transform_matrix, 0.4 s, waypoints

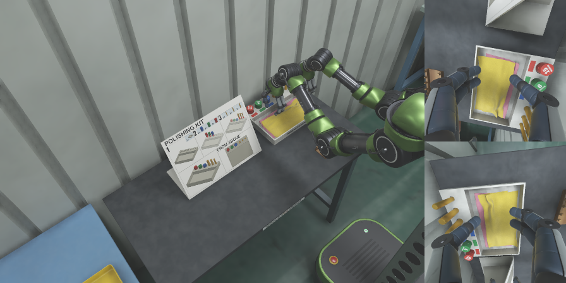R 699 -84 1011, 1 0 -100, -100 1 -1, 50, tips 0 -34 146, 12 33 146, -12 33 146. L 696 120 1021, -10 15 -98, 99 6 -9, 50, tips 0 34 146, 12 -33 147, -12 -33 147. Base. Camera -147 992 2321, 53 -33 -78, -61 -79 -8
right matrix: -0.012 -1.000 0.008 0.699 -1.000 0.012 0.004 -0.084 -0.004 -0.008 -1.000 1.011; gripper: 0.050; thumb: 0.000 -0.034 0.146; index: 0.012 0.033 0.146; middle: -0.012 0.033 0.146
left matrix: -0.045 0.994 -0.101 0.696 0.987 0.059 0.148 0.120 0.153 -0.093 -0.984 1.021; gripper: 0.050; thumb: 0.000 0.034 0.146; index: 0.012 -0.033 0.147; middle: -0.012 -0.033 0.147
base: 0.000 0.000 0.000

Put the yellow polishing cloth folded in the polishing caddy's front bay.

right matrix: -0.002 -1.000 0.000 0.669 -1.000 0.002 0.001 -0.083 -0.001 0.000 -1.000 1.056
left matrix: 0.015 1.000 0.001 0.672 1.000 -0.015 0.004 0.122 0.004 0.001 -1.000 1.058; index: 0.012 -0.033 0.146; middle: -0.012 -0.033 0.146
